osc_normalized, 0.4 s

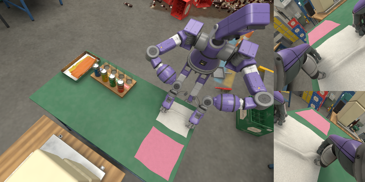R 509 -71 15, 0 0 -100, 100 -1 0, 23, tips 17 27 124, 21 64 125, 4 67 125, -13 67 121. L 511 121 15, 2 0 -100, -100 1 -2, 44, tips 14 -13 124, 21 -76 126, 4 -70 126, -12 -67 121. Base. Camera 1068 -64 1035, -48 -24 -85, -53 84 6

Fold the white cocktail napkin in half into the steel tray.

[-0.002, -0.002, 0.013, 0.000, 0.000, 0.000, 0.65, -0.013, 0.023, -0.004, 0.002, -0.023, -0.001, 0.000, -0.026, -0.001, 0.005, -0.029, -0.003, -0.004, 0.001, 0.013, 0.001, -0.016, -0.003, 0.52, 0.006, -0.043, -0.001, 0.000, 0.044, -0.006, 0.000, 0.000, 0.000, 0.000, 0.024, 0.000, 0.000, 0.000, 0.000]
